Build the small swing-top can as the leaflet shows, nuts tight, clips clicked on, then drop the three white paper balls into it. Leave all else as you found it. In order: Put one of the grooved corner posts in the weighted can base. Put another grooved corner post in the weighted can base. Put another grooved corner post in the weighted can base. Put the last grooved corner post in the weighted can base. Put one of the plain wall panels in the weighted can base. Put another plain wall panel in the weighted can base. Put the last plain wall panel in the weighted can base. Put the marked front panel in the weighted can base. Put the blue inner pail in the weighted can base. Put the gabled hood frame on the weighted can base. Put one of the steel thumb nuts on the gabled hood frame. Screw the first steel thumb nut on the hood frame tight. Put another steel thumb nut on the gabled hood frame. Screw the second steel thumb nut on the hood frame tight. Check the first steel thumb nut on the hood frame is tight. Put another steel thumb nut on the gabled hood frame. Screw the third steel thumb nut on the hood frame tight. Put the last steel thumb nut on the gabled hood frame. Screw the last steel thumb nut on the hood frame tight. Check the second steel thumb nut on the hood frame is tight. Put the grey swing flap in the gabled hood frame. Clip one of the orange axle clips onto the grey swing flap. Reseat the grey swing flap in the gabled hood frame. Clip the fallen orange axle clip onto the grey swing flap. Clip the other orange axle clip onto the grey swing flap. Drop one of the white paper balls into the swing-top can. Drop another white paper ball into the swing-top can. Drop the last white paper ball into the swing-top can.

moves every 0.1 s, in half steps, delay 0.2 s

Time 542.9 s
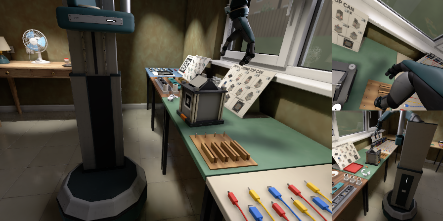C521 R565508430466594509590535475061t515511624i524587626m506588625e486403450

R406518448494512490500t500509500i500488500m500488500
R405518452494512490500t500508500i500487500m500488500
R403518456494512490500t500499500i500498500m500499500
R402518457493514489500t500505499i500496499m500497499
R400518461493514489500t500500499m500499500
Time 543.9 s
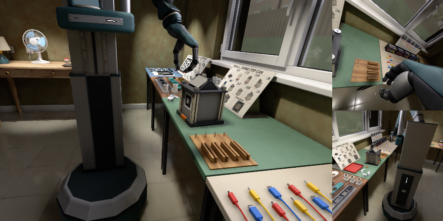C521 R514517407489599502586510450016t516533623i523563624m506565624e463382438

R419516481492514493500t500497501i500501500
R441512487493510496500
R467506490
hold
hold
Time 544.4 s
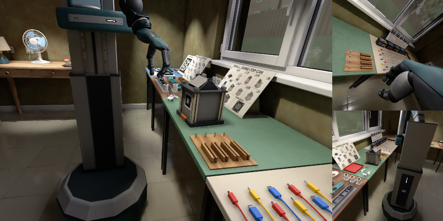C521 R494521403497600496580500440022t515529625i524565625m506566625e458382431

hold
hold
B501500505
B504500514
R500500500 B508500525
R502500501 B511500534
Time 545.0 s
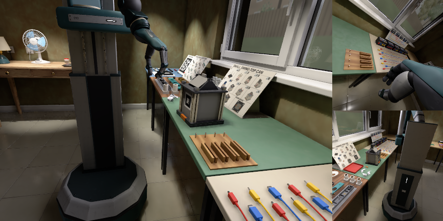C521 R493521403496600495580500440022t515529625i524565625m506566625e458382430

B513501543
B516501551
B519501558
B521501564
B522501570
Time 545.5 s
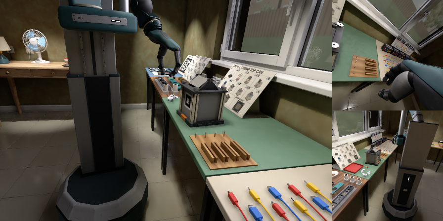C521 R504521408497600495587500450022t515529625i524565625m506566625e467382432

R501500503 B523502575
B524502579
B525502578
B525502578
B525502578
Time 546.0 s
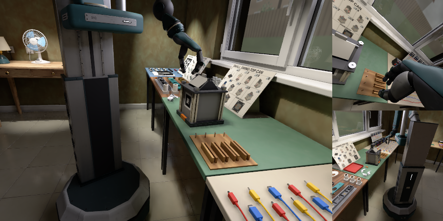C521 R527521427498600494597500477022t515529625i524565625m506566625e483382438

B524502577
B523502574
B522502569
B521502563
B518501556
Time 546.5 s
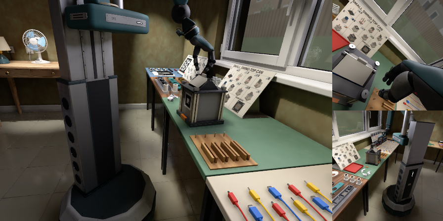C521 R544521452500600494600500507022t515529625i524565625m506566625e499382450

R500500500 B515501549
B513501542
R498500499 B510501533
B507501523
B504501513
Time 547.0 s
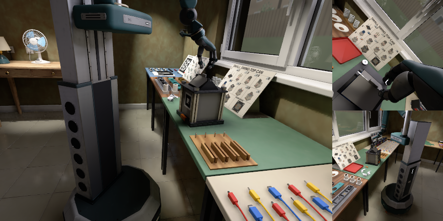C521 R551521472501600494596500527022t515529625i524565625m506566625e508382460

R498498499
hold
hold
hold
B500500500
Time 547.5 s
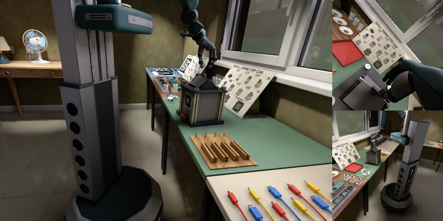C521 R552521476502600494595500531022t515529625i524565625m506566625e509382462

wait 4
R501530498500502500500
R505556496503504499500
R504556498
R501540498
R498518499
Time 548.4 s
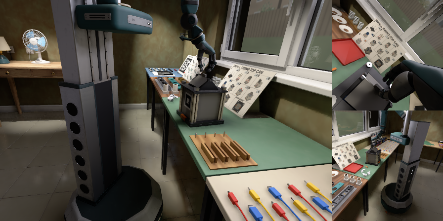C521 R552527475502600495595500530022t515529625i524565625m506566625e514387463

R498504499
hold
Rt500506500i500496500m500495500
R500500500
Rt500506500i500495500m500495500
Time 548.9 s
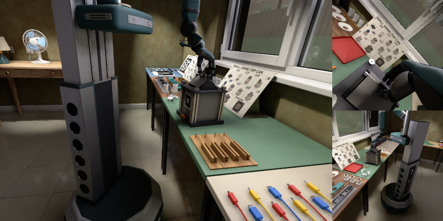C521 R553533475502600495596500529022t515529625i524565625m506566625e518392464

Rt500505500i500495500m500495500
Rt500501500i500495500m500495500
Ri500495500m500495500
Ri500495500m500494500
Ri500495500m500494500
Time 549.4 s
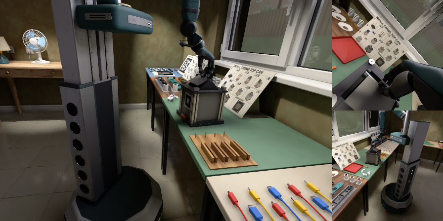C521 R553533475502600495596500529008t515535625i524558625m506557626e518392464

Ri500495500m500499500
Rt500508498i500498499m500498498
Rt501515496i499497498m500496497
Rt502520493i498495497m499493496
Rt502517494i498494497
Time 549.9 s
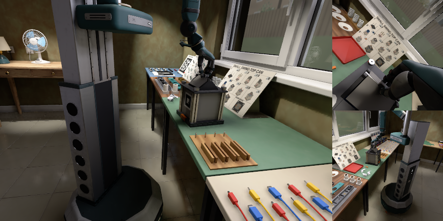C521 R553533475502600495596500529005t515534625i524553626m506554625e518392464

Rt502517494i498492497m499492496
hold
hold
R500492500
R500484500
R500480500
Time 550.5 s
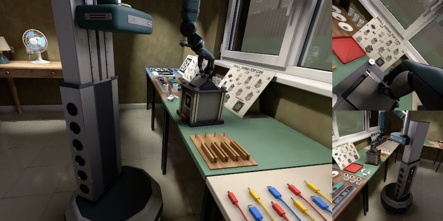C521 R552533475502600495596500529003t515536624i524554625m506554625e518392464

R501478498
R501472498
R500464500
R498458499
R498454499
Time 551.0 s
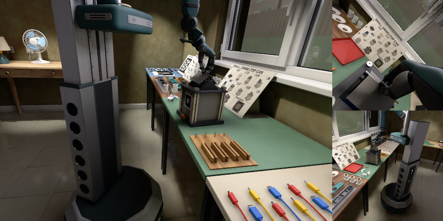C521 R553527475502600495596500529003t515536624i524554625m506554625e514387463

R500452500
R500456500
R500472500
hold
hold
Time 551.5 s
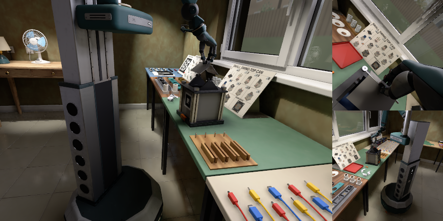C521 R552515475502600495596500529003t515536624i524554625m506554625e504377461

hold
hold
hold
hold
R517500491500504500500
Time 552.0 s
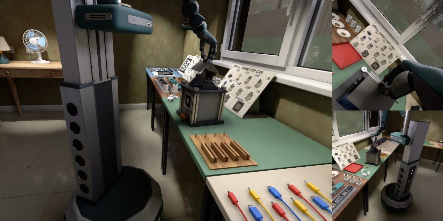C521 R552514475502600495596500529003t515536624i524554625m506554625e503376460

R533500482500506500500
R550500473500508500500
R561500466500512500500
R566500462500512500500
R565498464500510500500
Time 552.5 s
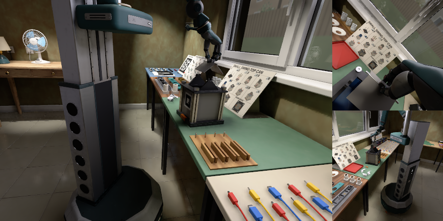C521 R557514473502600495596500526003t515536624i524554625m506554625e505377459

R553498468500508500500
R537498475500506500500
R520500486
hold
hold
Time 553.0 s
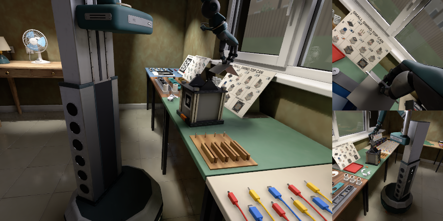C521 R574514464500600495599501517003t515536624i524554625m506554625e510381454

hold
hold
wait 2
R479496488498502511500
R461492475499504522500
R454492471498506527500
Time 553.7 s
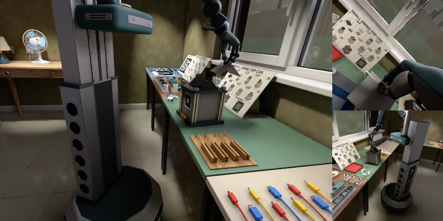C521 R575514463501600495599500516003t515536624i524554625m506554625e510381454

R458494473498506527500
R475496483499504518500
hold
hold
hold
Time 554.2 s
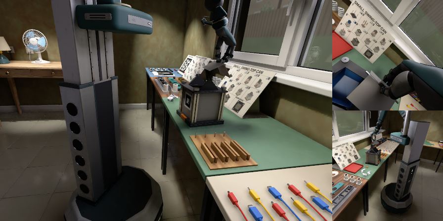C521 R564512457480598494597520512003t515536624i524554625m506554625e506377451

hold
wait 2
R486496517500496493500
R473492535500490484500
R460486553502486476500
R451486564504482472500
